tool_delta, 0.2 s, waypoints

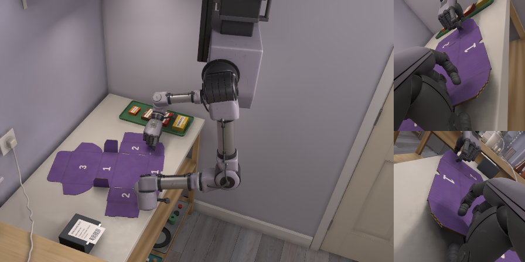R -109 1371 1508, -6 96 -28, -22 -28 -93, 26, tips 16 19 108, 24 76 110, 5 43 74, -11 40 66, -27 37 60. L -115 1372 1195, -5 96 27, 19 28 -94, 26, tips 16 -19 108, 24 -76 109, 5 -43 74, -11 -40 66, -27 -38 59. Base. Camera 1380, 5 64 77, 100 -7 0

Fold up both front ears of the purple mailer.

R509537485490501496501t500499500i500500500m500500501r500499500l500500499 L509463486510501505501t500501500i500500500m500500501r500501500l500500501 B500500500
